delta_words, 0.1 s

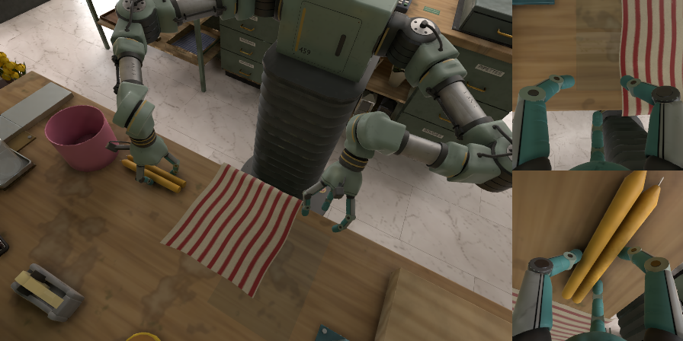R -235 703 448, 0 100 0, 46 0 89, 62, tips 0 -34 148, 36 21 148, -36 21 148. L 218 640 300, -25 87 -43, -97 -26 4, 76, tips 0 46 146, 40 -23 146, -40 -23 147. Base. Camera 1619, 6 83 55, 100 -7 0

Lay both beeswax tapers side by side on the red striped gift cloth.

R up 3 tipaway 0 close 15t500508497i499494500m500494500 L right 0 open 1t500500500i500500500m500500500 B500500500
